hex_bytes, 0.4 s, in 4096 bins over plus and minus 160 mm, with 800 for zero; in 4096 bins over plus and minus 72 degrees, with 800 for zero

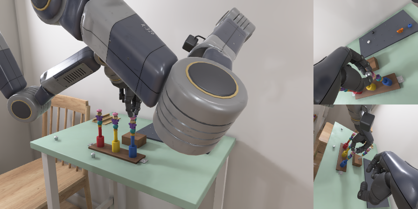R 61 150 626, -11 98 14, -63 -17 75, 14, tips 17 27 106, 17 67 108, 6 44 74, -10 40 66, -21 39 59. L -76 221 725, 1 100 3, -34 4 -94, 8, tips 15 -34 124, 24 -58 126, 6 -57 125, -10 -40 66, -21 -39 59. Base. Camera 391, 1 26 97, 100 -2 0

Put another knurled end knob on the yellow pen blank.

8007FC800800800800DAC8008008008008008008008008008008008008008008007FF7FA80F7EF814A61FFF80178E7E37F98317FD8008327EF8018017C68118007CD800800800
